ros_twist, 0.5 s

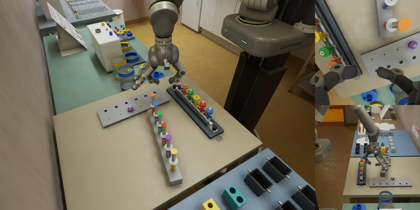R 510 72 133, 0 0 -100, 95 -30 0, 37, tips 0 -31 158, 30 121 160, 0 29 160, -30 120 161. Base. Camera 727 634 599, -22 -68 -70, -94 34 -4

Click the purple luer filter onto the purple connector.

twist: {linear: {x: 0.245, y: -0.022, z: -0.039}, angular: {x: 0.00, y: 0.01, z: -0.02}}
gripper: {position: 0.037}
thumb: {thumb_x: 0.000, thumb_y: 0.000, thumb_z: 0.000}
index: {index_x: 0.000, index_y: 0.004, index_z: -0.005}
middle: {middle_x: 0.000, middle_y: 0.000, middle_z: 0.000}
ring: {ring_x: 0.000, ring_y: 0.000, ring_z: 0.000}
cmd_vel: {linear: {x: 0.000, y: 0.000}, angular: {z: 0.000}}
